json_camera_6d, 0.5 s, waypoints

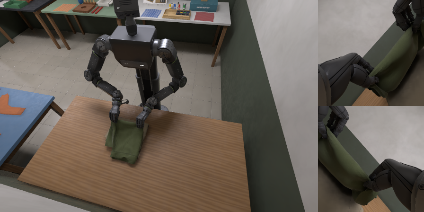R -312 113 1049, -7 97 23, 5 23 -97, 1, tips 15 30 105, 14 44 106, 4 43 105, -10 38 102, -23 40 92. L -145 145 1020, -21 94 26, 46 -14 88, 2, tips 14 -25 105, 19 -41 105, 2 -39 106, -11 -39 102, -23 -40 92. Base. Camera 1045, -4 -57 -82
{"right": {"position": [-0.312, 0.113, 1.049], "rotation": [0.996, 0.061, 0.065, 0.049, 0.234, -0.971], "gripper": 0.001, "thumb": [0.015, 0.030, 0.105], "index": [0.014, 0.044, 0.106], "middle": [0.004, 0.043, 0.105], "ring": [-0.010, 0.038, 0.102], "little": [-0.023, 0.040, 0.092]}, "left": {"position": [-0.145, 0.145, 1.020], "rotation": [-0.865, -0.300, 0.402, 0.456, -0.138, 0.879], "gripper": 0.002, "thumb": [0.014, -0.025, 0.105], "index": [0.019, -0.041, 0.105], "middle": [0.002, -0.039, 0.106], "ring": [-0.011, -0.039, 0.102], "little": [-0.023, -0.040, 0.092]}, "base": [0.000, 0.000, 0.000]}

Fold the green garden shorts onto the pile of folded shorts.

{"right": {"position": [-0.305, 0.106, 1.094], "rotation": [0.996, 0.064, 0.054, 0.038, 0.231, -0.972], "gripper": 0.000, "thumb": [0.015, 0.053, 0.095], "index": [0.016, 0.030, 0.100], "middle": [0.004, 0.037, 0.102], "ring": [-0.010, 0.037, 0.101], "little": [-0.023, 0.040, 0.092]}, "left": {"position": [-0.136, 0.138, 1.065], "rotation": [-0.870, -0.294, 0.397, 0.450, -0.142, 0.882], "gripper": 0.000, "thumb": [0.015, -0.051, 0.095], "index": [0.016, -0.028, 0.099], "middle": [0.004, -0.032, 0.102], "ring": [-0.011, -0.038, 0.102], "little": [-0.023, -0.040, 0.092]}, "base": [0.000, 0.000, 0.000]}
